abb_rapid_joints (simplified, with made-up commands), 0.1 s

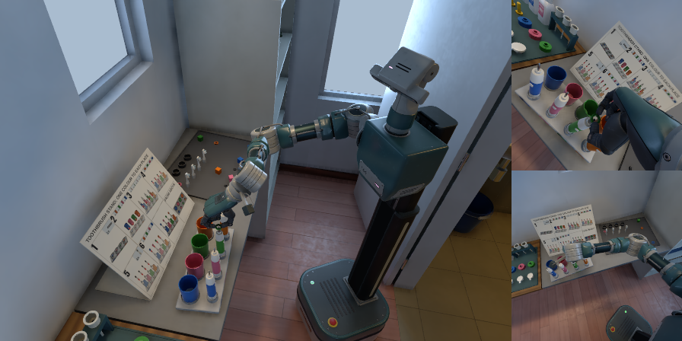R joints 71 22 -65 93 37 -97 68, 625 -16 167, 0 0 -100, 98 -20 0, 7, tips 18 31 107, 18 61 108, 6 44 63, -10 42 56, -22 41 51. Torso joints 714. Base. Camera 749 643 1002, -26 -70 -66, -94 33 2
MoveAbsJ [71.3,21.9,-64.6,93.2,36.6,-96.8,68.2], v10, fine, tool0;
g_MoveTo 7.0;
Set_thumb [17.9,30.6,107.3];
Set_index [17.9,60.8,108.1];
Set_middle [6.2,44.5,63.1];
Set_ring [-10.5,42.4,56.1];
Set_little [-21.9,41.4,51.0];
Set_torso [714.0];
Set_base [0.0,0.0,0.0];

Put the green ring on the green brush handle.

MoveAbsJ [70.0,21.9,-65.2,93.0,35.5,-95.6,68.5], v80, fine, tool0;
g_MoveTo 0.0;
Set_thumb [17.3,33.0,105.5];
Set_index [19.1,55.8,106.3];
Set_ring [-10.7,42.6,55.8];
Set_little [-21.4,41.3,51.0];
Set_base [0.0,0.3,0.0];
